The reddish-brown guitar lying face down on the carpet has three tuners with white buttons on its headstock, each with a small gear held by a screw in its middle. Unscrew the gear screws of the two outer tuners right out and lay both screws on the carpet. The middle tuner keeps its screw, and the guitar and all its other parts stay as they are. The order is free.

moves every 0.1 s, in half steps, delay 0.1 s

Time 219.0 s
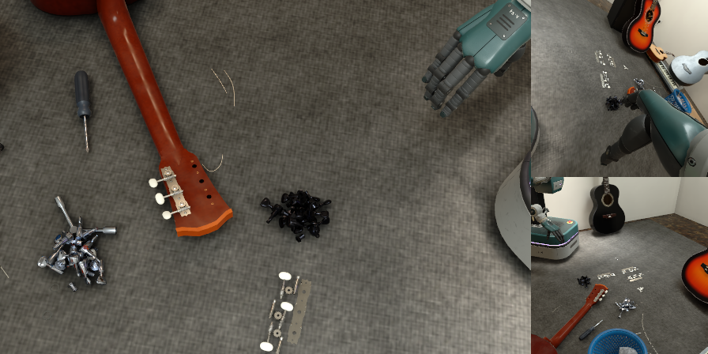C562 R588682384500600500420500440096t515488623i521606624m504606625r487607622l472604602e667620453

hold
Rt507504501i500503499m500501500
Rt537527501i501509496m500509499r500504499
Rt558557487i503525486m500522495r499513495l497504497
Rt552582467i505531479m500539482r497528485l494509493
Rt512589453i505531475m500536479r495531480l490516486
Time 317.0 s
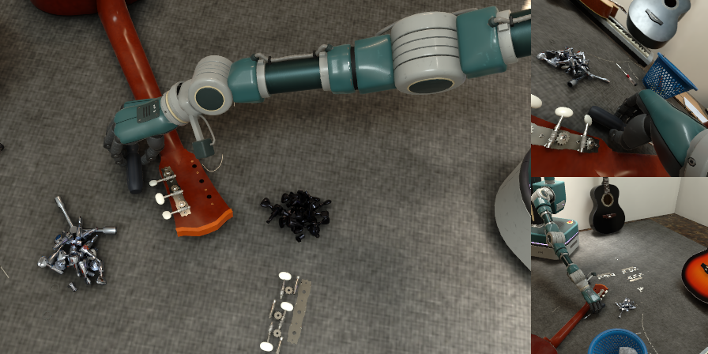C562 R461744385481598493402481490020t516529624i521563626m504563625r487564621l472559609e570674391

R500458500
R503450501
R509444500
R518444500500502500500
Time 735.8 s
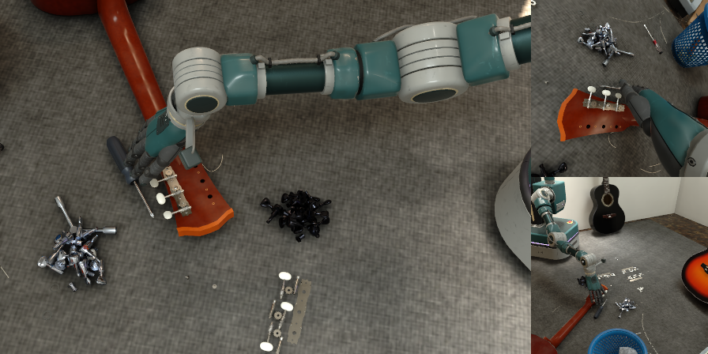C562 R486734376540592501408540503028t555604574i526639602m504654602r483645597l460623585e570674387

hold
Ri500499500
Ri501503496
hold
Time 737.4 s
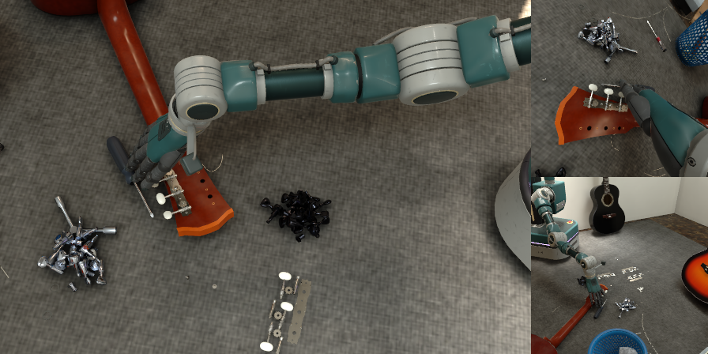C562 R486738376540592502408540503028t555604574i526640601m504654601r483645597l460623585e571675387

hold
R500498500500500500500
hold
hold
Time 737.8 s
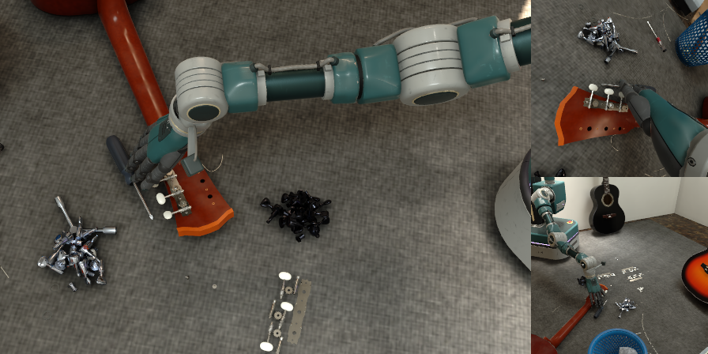C562 R486738376539592502408539503028t555604574i526640601m505654601r483645597l460623585e571675387

Rm500499502
hold
hold
Rm499497503
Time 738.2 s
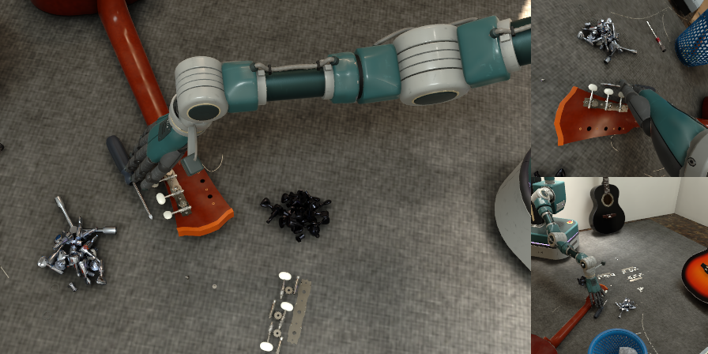C562 R486738376539592502408539503029t555604574i526640601m505654602r483645597l460623585e571675387

R503500501501500497500m499495504
R503500501500502496500m499496503
Rm500500499
R501500502
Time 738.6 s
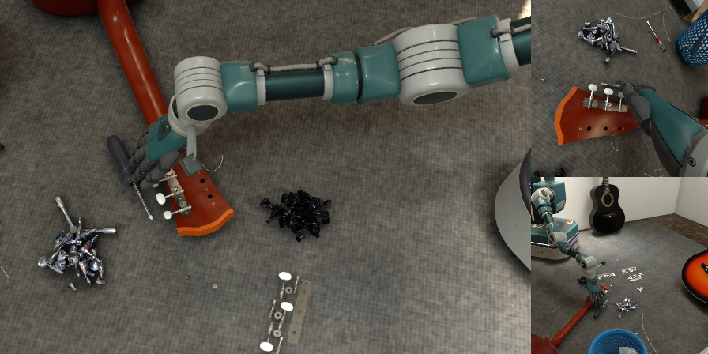C562 R486737376540592501408540504028t555604574i526640601m504652603r483645597l460623585e570674387

R499500507m500501499
R493500513501502497500
R491500518499504498500
R491500521499504498500m499498502
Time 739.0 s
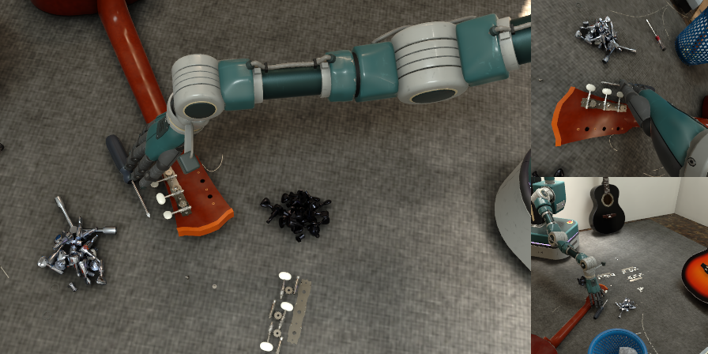C562 R485738378540591501409540505028t555604574i526641601m505654601r483645597l460623585e568672386

R489500522501504497500
R488500520501504497500
R492500520502504499500m498499501
R496500518500504500500
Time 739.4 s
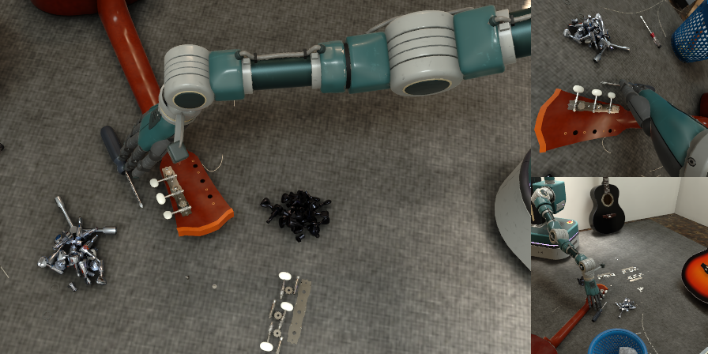C562 R482738382541591500409540507028t555604574i526641601m505653601r483645597l460623585e565666386

R499502514
R499500507500502500500m498499502
Ri500499500m498499502
Ri501503496
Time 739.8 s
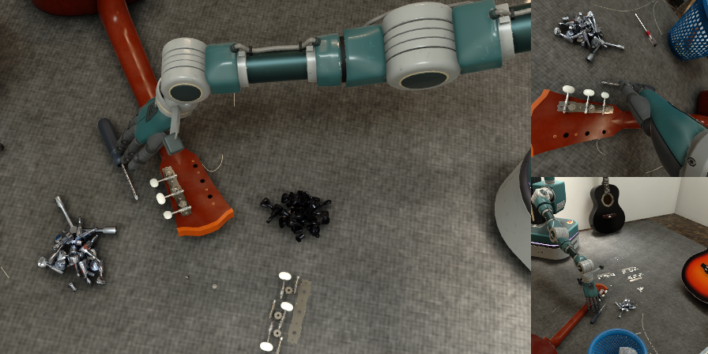C562 R481738384539592499408539508029t555604574i526641601m504654601r483645597l460623585e564665386

Rm499498503
hold
hold
R504500503i500503496m500497503
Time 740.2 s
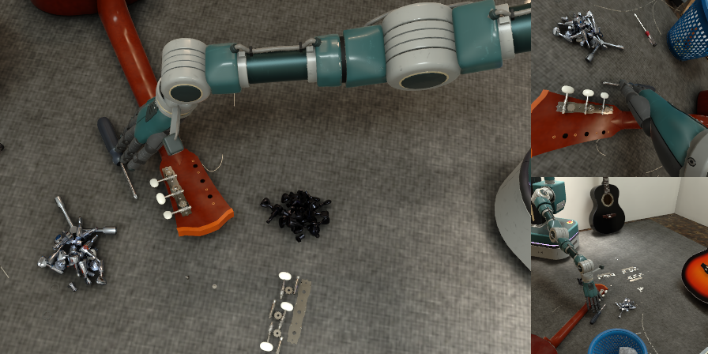C562 R480738384539592499408539508029t555604574i527641601m504654602r483645597l460623585e564665386

R501502506501502502500
R497506511500502504500i500499500
R494508514501502506500i500503496
R494508514501502506500m499499501
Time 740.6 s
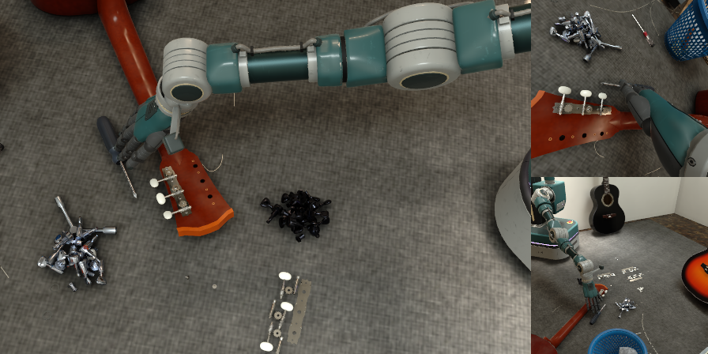C562 R479739386536593499407536509027t555604574i526639602m504653603r483645597l460623585e564665387

R494508514501504506500
R495508516501504506500
R496506518501504506500i500499500
R496506518501504506500i500503496
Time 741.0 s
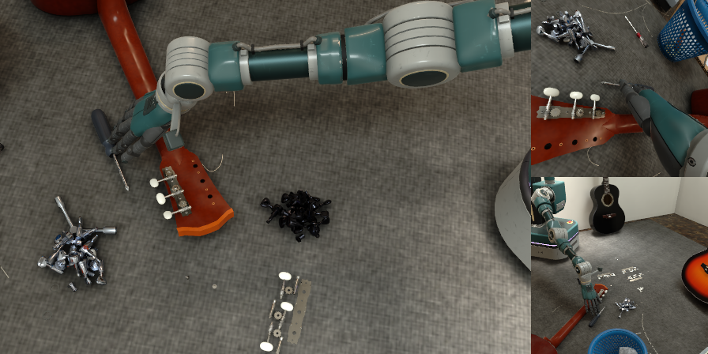C562 R477740389531595500405530511029t555604574i526641600m504654602r483645597l460623585e565666388

R496506518501504506500
R499506514500502504500
R499504512500502504500
Ri500499500
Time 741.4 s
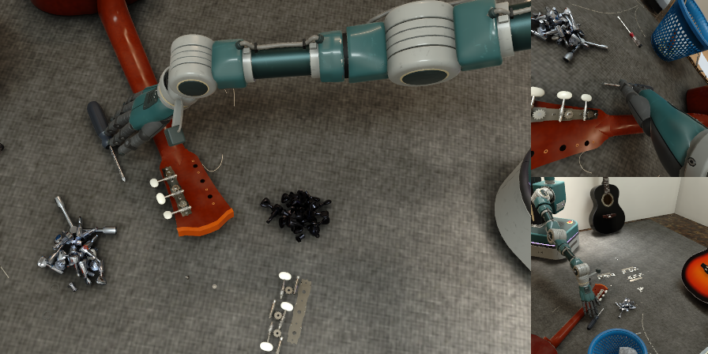C562 R475742392526597499404526513029t555604574i526641600m504654602r483645597l460623585e566667390

Ri501503496
Ri501503496m499498503
hold
R503498501
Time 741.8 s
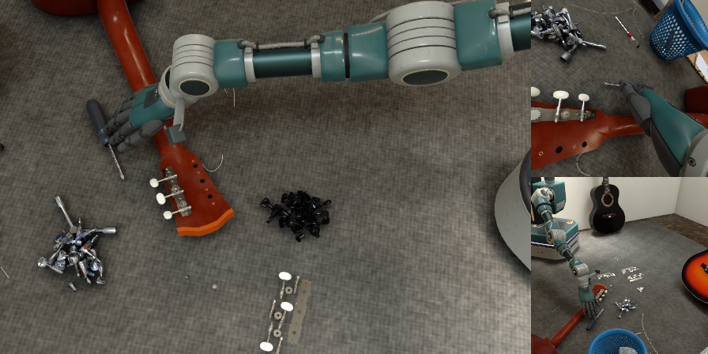C562 R475742392525597500404524514029t555604574i526640601m504654601r483645597l460623585e566668390

Rm500499501
Rm500499501
hold
R503500501500500500500
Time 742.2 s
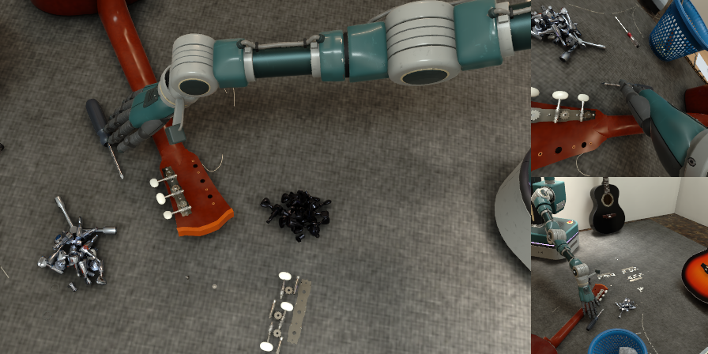C562 R475742393525597500404524514029t555604574i527640601m504654601r483645597l460623585e566667390

R499502503499500503500
R495508507502502508500
R489514510503502514500
R486516512503502519500
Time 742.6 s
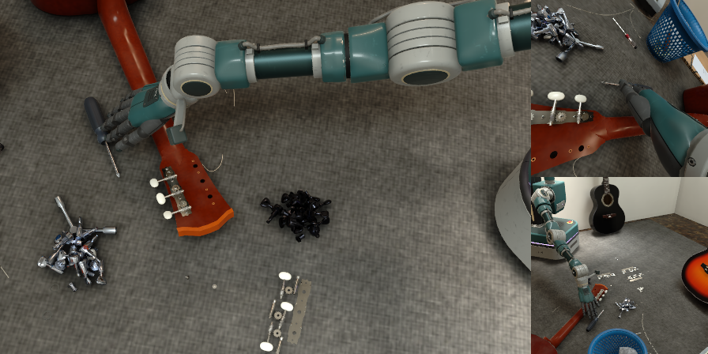C562 R472744394517599501402516515029t555604574i527640601m505654601r483645597l460623585e567669391

R486516516502502517500
R490516519502502517500
R492516520502504517500m499498502
R494516519503504519500
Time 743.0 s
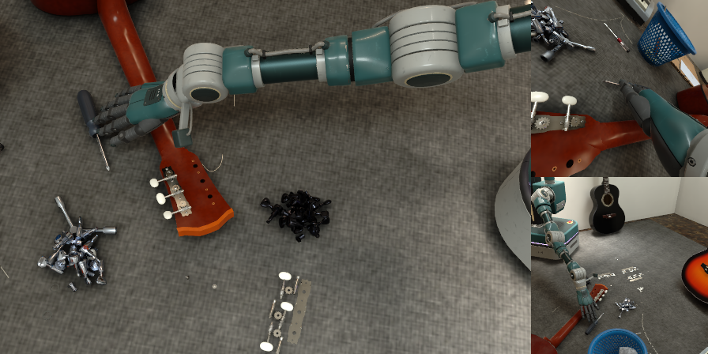C562 R469748398505600502401505516029t555604574i527641601m505654601r483645597l460623585e569672392

R492514515502502517500m499497502
R496510509502502512500m499497502
R500504504501502506500
Rm500496503
